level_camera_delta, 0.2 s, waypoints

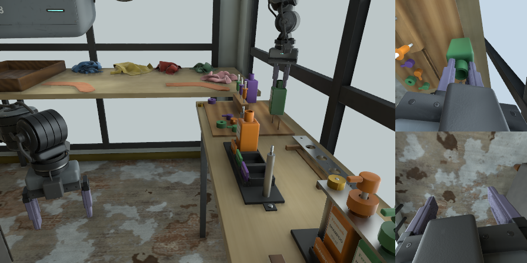R -297 413 471, 0 100 0, -93 0 -37, 94. L 300 224 954, 0 100 0, 92 0 -38, 23. Base. Camera 1163, 0 40 92, 100 -1 0

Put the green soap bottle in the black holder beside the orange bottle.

R500500500 L490463473500499500491 B500500500
